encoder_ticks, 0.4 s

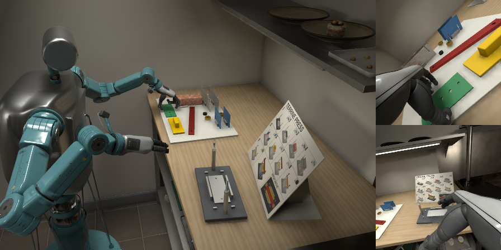R joints -4 71 43 132 92 -66 66, 420 -302 270, 20 74 -65, 97 -26 0, 96, tips 15 -12 123, 24 105 124, 6 106 125. L joints 22 50 2 104 43 -79 17, 511 446 30, 0 0 -100, -99 -13 0, 43, tips 15 -7 119, 15 -86 120, 6 -44 74. Torso joints 287. Base. Camera 471 -1258 893, 7 87 -50, 100 -9 0
2002,2854,2541,3547,3096,1298,2802,96,15,-12,123,24,105,124,6,106,125,2299,2616,2071,3235,2533,1149,2240,43,15,-7,119,15,-86,120,6,-44,74,287,0,0,2048

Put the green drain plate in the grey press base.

2002,2854,2541,3547,3096,1298,2802,96,15,-12,123,24,105,124,6,106,125,2295,2614,2072,3236,2529,1152,2243,43,14,-8,118,15,-87,120,6,-44,74,287,0,0,2048
